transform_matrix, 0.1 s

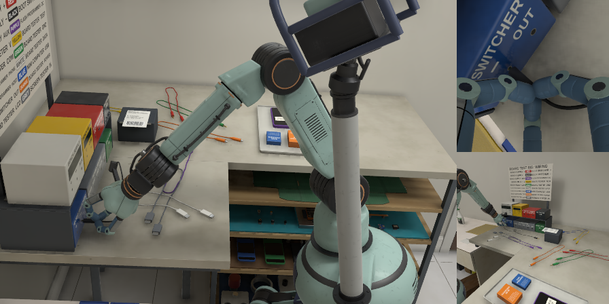R 518 277 880, 64 6 -77, -71 -33 -62, 0, tips 0 -6 130, 9 3 134, -8 4 134. Base. Camera -55 1137 1683, 24 -83 -51, -95 -31 6
matrix: 0.294 -0.712 0.638 0.518 -0.941 -0.333 0.062 0.277 0.169 -0.618 -0.768 0.880; gripper: 0.000; thumb: 0.000 -0.006 0.130; index: 0.009 0.003 0.134; middle: -0.008 0.004 0.134
base: 0.000 0.000 0.000

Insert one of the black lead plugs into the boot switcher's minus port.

matrix: 0.294 -0.711 0.639 0.526 -0.941 -0.333 0.063 0.281 0.168 -0.620 -0.767 0.880; gripper: 0.019; thumb: 0.000 0.009 0.117; index: -0.019 -0.011 0.104; middle: 0.019 -0.011 0.105
